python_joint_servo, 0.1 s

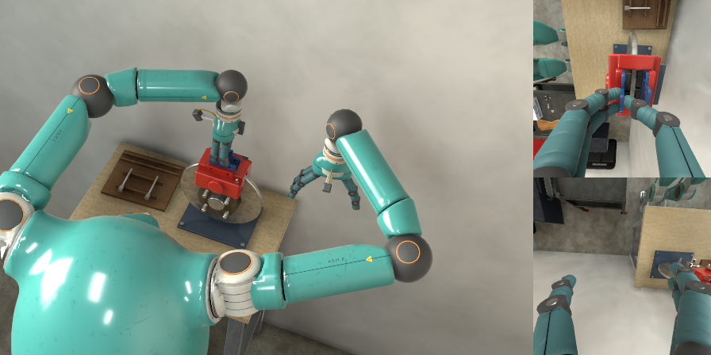R joints 87 99 -55 115 112 -100 -49, 359 -366 351, 0 0 -100, 0 100 0, 126, tips 0 -75 146, 12 74 147, -12 74 147. L joints 115 19 -75 69 -76 94 69, 446 -105 307, 1 1 -100, 99 -12 0, 0, tips 0 9 146, 12 -8 147, -12 -8 147. Torso joints 476. Base. Camera -690 -316 1612, 64 5 -76, 21 -97 11
right.servo_j([1.524, 1.736, -0.961, 2.013, 1.959, -1.754, -0.857])
right.gripper.move(0.126)
right.move_thumb(0.000, -0.075, 0.146)
right.move_index(0.012, 0.074, 0.147)
right.move_middle(-0.012, 0.074, 0.147)
left.servo_j([2.011, 0.325, -1.302, 1.209, -1.332, 1.642, 1.202])
left.gripper.move(0.000)
left.move_thumb(0.000, 0.009, 0.146)
left.move_index(0.012, -0.008, 0.147)
left.move_middle(-0.012, -0.008, 0.147)
torso.move(0.476)
base.move(0.000, 0.000, 0.000)

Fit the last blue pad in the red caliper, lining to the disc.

right.servo_j([1.524, 1.737, -0.961, 2.014, 1.959, -1.753, -0.857])
left.servo_j([1.991, 0.323, -1.314, 1.226, -1.347, 1.621, 1.212])
left.move_thumb(0.000, -0.005, 0.139)
left.move_index(0.012, 0.003, 0.142)
left.move_middle(-0.012, 0.002, 0.142)
